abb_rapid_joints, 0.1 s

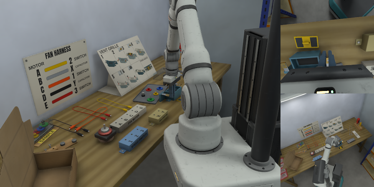R joints 93 37 111 0 32 129, 32 -498 51, 0 -1 -100, 66 75 -1, 7. Torso joints 499. Base. Camera 336 719 650, -10 -90 -42, -99 14 -6
MoveAbsJ [93.2,36.6,111.4,-0.2,31.6,128.6], vmax, fine, tool0;
g_MoveTo 6.8;
Set_torso [498.9];
Set_base [0.0,0.0,0.0];

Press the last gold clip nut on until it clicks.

MoveAbsJ [92.6,37.0,110.5,-0.3,32.2,129.3], vmax, fine, tool0;
g_MoveTo 8.4;
Set_base [0.2,0.0,0.0];
